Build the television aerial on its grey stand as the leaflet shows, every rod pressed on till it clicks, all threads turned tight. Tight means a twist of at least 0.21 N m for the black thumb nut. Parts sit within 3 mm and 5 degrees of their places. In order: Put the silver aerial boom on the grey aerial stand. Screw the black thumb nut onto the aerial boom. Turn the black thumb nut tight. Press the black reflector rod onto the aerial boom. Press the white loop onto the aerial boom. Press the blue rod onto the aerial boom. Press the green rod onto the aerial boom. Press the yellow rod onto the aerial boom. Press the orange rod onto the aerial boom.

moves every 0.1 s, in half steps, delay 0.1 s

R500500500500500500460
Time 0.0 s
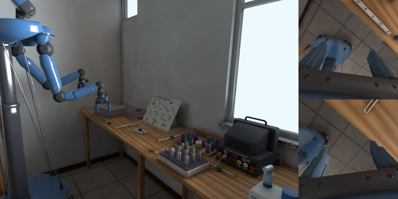C510 R401602642509599507599492490094e322563614 L332580722506600502590496456094e261549689

R489502514503496500460 L495500504500486497500
R471504539510488500460 L488500509496464495500
R450506565516480502500 L476498515494442491500
R432508582520474503460 L470496520493424490500
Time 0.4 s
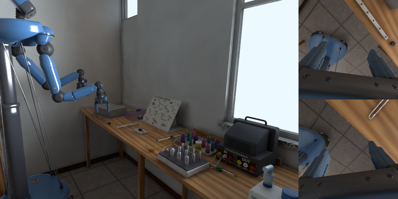C510 R397603648508599513600492496082e320564614 L330580723508600502596493474094e259550689

R423508590522472504468 L466498522491414488500
R421508590522472504500 L466496522488412489500
R419508589522472507500 L466496522486412489500
R418508586523472509500 L467494521486412489500
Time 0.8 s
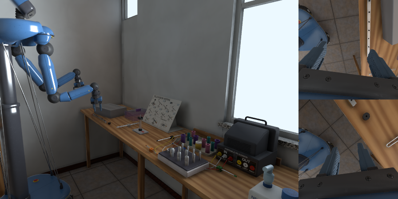C510 R380605667501596529599494516042e312565613 L323579728516599502591485538094e252553689

R417506585523472509500 L467494521484414491500
R411506583523474509500 L466494522482414491500
R410504581522474511500 L465492521480412490500
R409502579522472511500 L465492521477414491500
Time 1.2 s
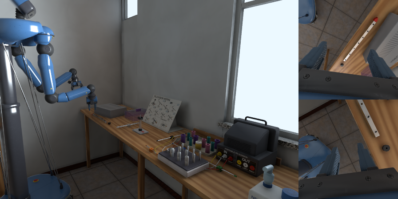C510 R362606686487590543594497535042e308565611 L316578733522598502547488587094e246556690

R406502577522472511500 L465492521476416489500
R404504573520474513500 L466490519474416491500
R403502570519474514500 L466490519473416490500
R402500569520474517500 L469488519471416489500
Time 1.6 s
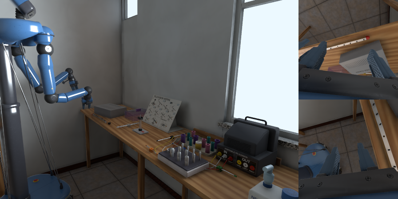C510 R341607702470581551585498553042e307565611 L308576738529596500484505599094e240558690

R409498562518476516500 L469488519468418489500
R422498552515478514500 L469486519467418488500
R436498540510482513500 L467486518468420486500
R451498529507488510500 L468486516466420485500
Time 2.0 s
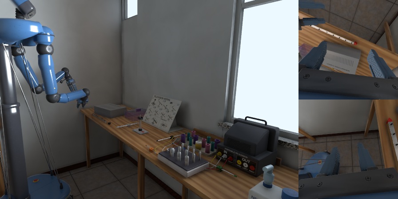C510 R322607715453571553574499567042e308565615 L301573742539592499431530566094e234559690

R472498517505494506500 L468484516464422485500
R491498506 L468484516462424484500
L468482516463424483500
L468482516461424481500
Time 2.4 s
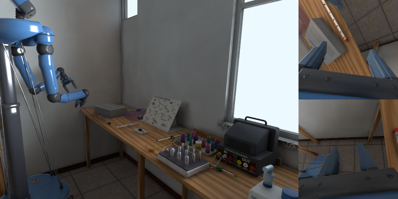C510 R317607718448567553572500570042e309565617 L295570745548587500414548515094e228561689

L468482516460426480500
L470480517461428479500
L468480516459430477500
L468478516458432476500
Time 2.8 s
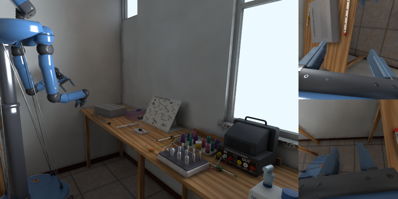C510 R317607718448567553572500570042e309565617 L287566749561579507435555447094e223563685

L471478516457432473500
L471478516456432472500
L469476515457434471500
L470476513458436469500
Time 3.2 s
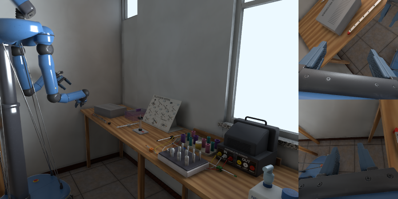C510 R317607718448567553572500570042e309565617 L280561753571569516484538409094e218564680

L473478513460442470500
L476480509465450474500
L480484507471462479500
L485486506479472485500
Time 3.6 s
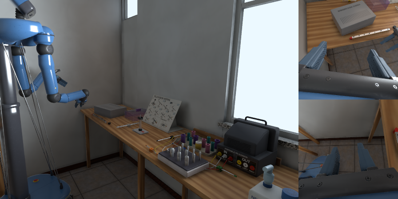C510 R317607718448567553572500570042e309565617 L274556755575560529529509405094e215565674

L492492504489482492500
hold
hold
hold
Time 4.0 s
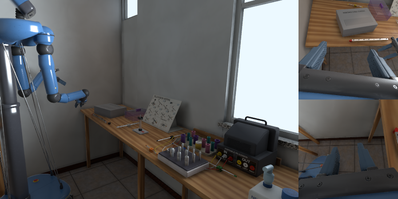C510 R317607718448567553572500570042e309565617 L272555756575558532539500408094e215565672

B502499498
B508495495
R500500500 L502500501498500499500 B516490490
B524485485
B529482481
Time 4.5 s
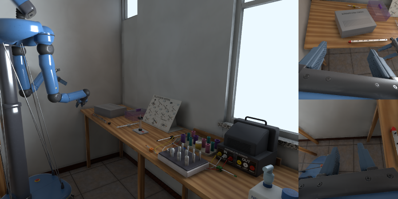C510 R321606718449567554573500569042e312565617 L277554757576557531538500407094e219565674

B532480478
B532479478
B531480479
B527482482
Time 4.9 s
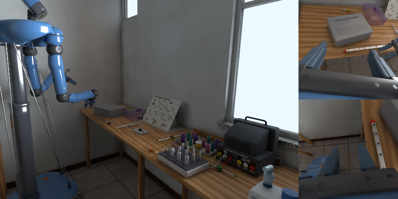C510 R343607721452567557577500564042e327565620 L302555763578558526532500405094e237565683

B522486485
R496498499 B515490489
B508496494
hold
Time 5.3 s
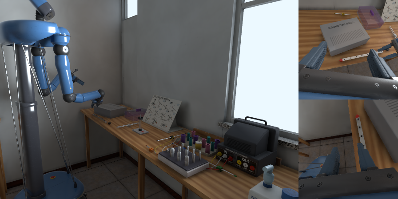C510 R359607721455567559580501560042e338565621 L320555764579558522527500404094e251565688

hold
hold
hold
hold
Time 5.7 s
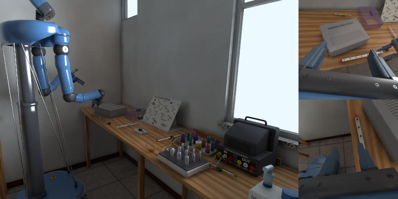C510 R358607721456567559580500560042e338565621 L319555765579557522527500404094e252565689

hold
hold
hold
hold
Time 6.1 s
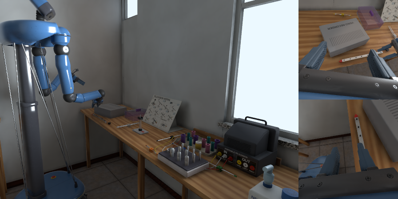C510 R359607721455567559580500560042e338565621 L320555765579558522527500404094e252565689

hold
R500504500 L500504500
R500518500e500518500 L503518500e500518500
R500534500e500536500 L503534500e500536500
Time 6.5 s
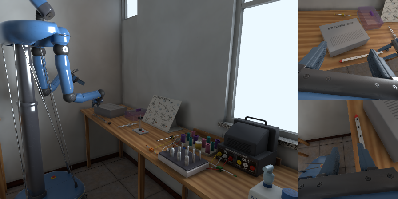C510 R359607721456567559580500560042e338565622 L320555765579557522527500404094e252565689

R500546500e500544500 L500546500e500544497
R500550500e500542500 L499548502e498542496
R500544500e500540500 L497546500e500542497
R500540500e500540500 L498542499e498540499
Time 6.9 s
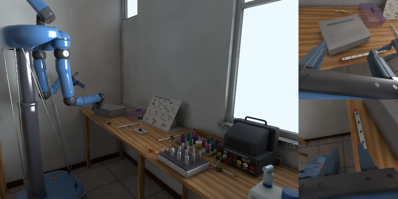C510 R359617721455567559580500560042e338573622 L320565765579558522527500404094e251574688

R500538500e500540500 L501538498e500540500
R501536498e500540500 L501536498e500540503
R501528498e500540500 L500526500e503540510
R500512500e500524500 Le502524507
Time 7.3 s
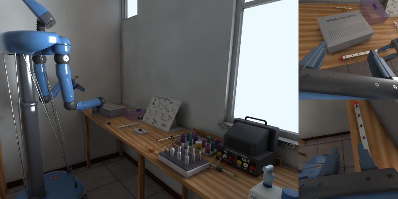C510 R359626721455567559580500560042e338582622 L320574764579557522527500404094e251582688

hold
hold
hold
L500502500
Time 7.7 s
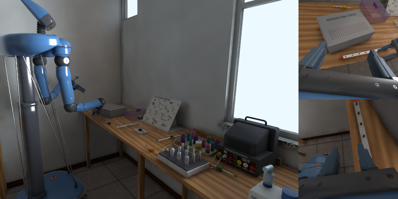C510 R359627721455567559580500560042e338585622 L320575765579557522527500404094e252585689

R500500503
R504492518
R509482534
R516474552
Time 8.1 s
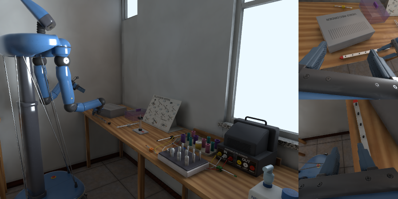C510 R359626722455567559580500560042e339585623 L320575765579557522527500404094e252585689

R518474560
R513494550
R509516532
R504526515
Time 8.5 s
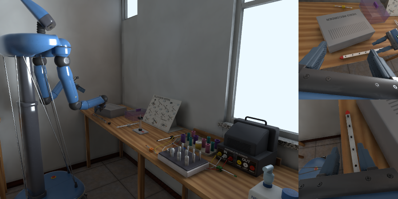C510 R363623734455567559580500560042e345583632 L320575765579557522527500404094e252585689

R502524504
R501514498
hold
hold
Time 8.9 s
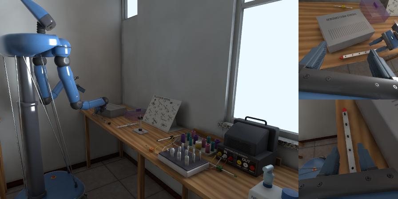C510 R363627736455567559580500560042e346582634 L320575765579557522527500404094e252585689

hold
R494516508
R488532513
R485538516
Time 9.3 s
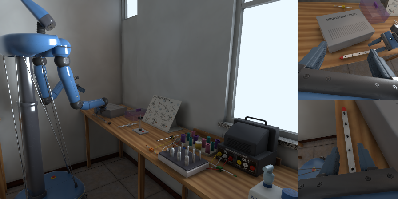C510 R363630737455567559580500560042e346582635 L320575765579557522527500404094e252585689

R488540516
R493538510
R498532503
R500522500
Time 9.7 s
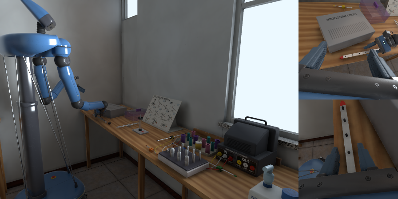C510 R360638740455567559580500560042e347581638 L320575765579557522527500404094e252585689

R500514500
R500506500500500497500
hold
R498500499500500500500
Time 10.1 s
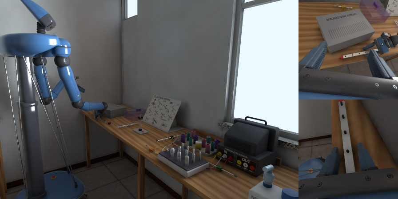C510 R360641740456568559580499560042e347581639 L320575765579557522527500404094e252585689

hold
R501500498500500500460
R501500498500500500460
R500500500500500500460
hold
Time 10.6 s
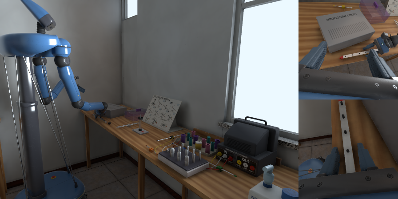C510 R360641740456567559580500560042e347581638 L320575765579557522527500404094e252585689

R500498500500500500464
hold
hold
hold
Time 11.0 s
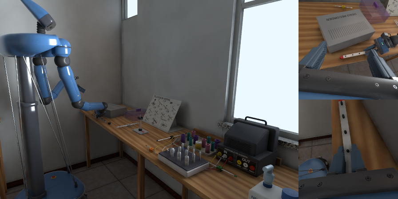C510 R360641740456567559580500560017e347581638 L320575765579557522527500404094e252585689

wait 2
R500480500
R500458500
R500436500
R502416501503500500500
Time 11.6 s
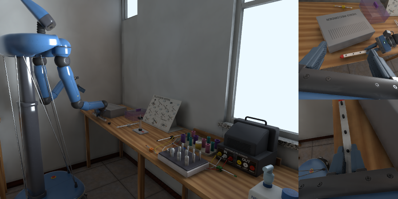C510 R361637740456568559580500560017e346581637 L320575765579557522527500404094e252585689

R513400512516506499500
R525392523530512503500
R539408521540520507500
R554430515542530511500
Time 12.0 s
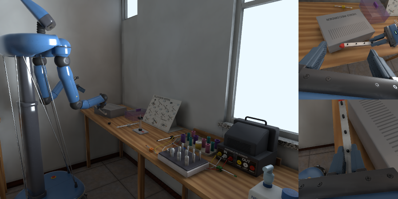C510 R364613743460557572584491554017e345582634 L320575765579557522527500404094e252585689

R562452506541538515500
R568468498539542519500
R579480491535546521500
R586488484529548521500
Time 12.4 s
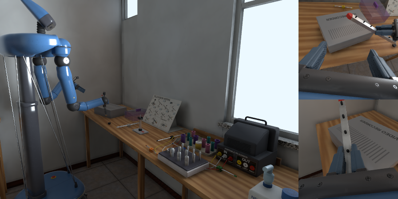C510 R379604744479529594597491524017e342584627 L320575765579557522527500404094e252585689

R598494475525550521500
R608496468521554518500
R613498459519554519500
R616498451517554518500
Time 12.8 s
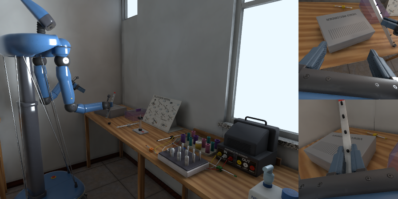C510 R401602738514510598599505485017e340585622 L320575765579557522527500404094e252585689

R616498444514556515500
R616500437512556514500
R615500429511556516500
R613500425509556514500
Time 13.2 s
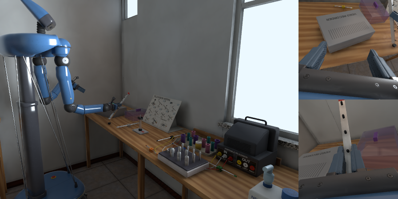C510 R427602725552504585583520448017e339585620 L320575765579557522527500404094e252585689

R608498421509556514500
R602498419508554516500
R598498418505552516500
R592498419504552518500
